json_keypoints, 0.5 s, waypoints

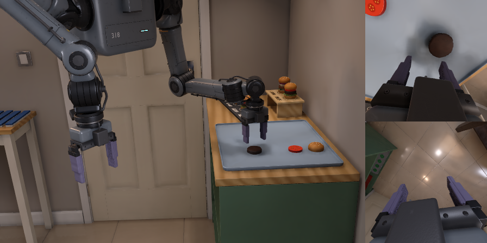R 353 -402 1045, 0 0 -100, 0 -100 0, 94. L 406 304 904, 0 1 -100, -49 -87 -1, 66. Base. Camera 1095 -907 1460, -62 71 -33, 76 64 -6
{"right": {"points": [352.7, -401.5, 1165.4, 352.7, -344.6, 1045.4, 352.7, -458.6, 1045.4]}, "left": {"points": [406.4, 303.1, 1024.4, 385.3, 266.8, 904.1, 427.1, 342.1, 904.8]}, "base": [0.0, 0.0, 0.000]}

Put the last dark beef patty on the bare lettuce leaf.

{"right": {"points": [352.3, -401.9, 1166.4, 352.3, -344.9, 1046.4, 352.3, -458.9, 1046.4]}, "left": {"points": [430.1, 263.9, 1021.6, 408.4, 227.0, 901.5, 452.0, 301.3, 901.7]}}
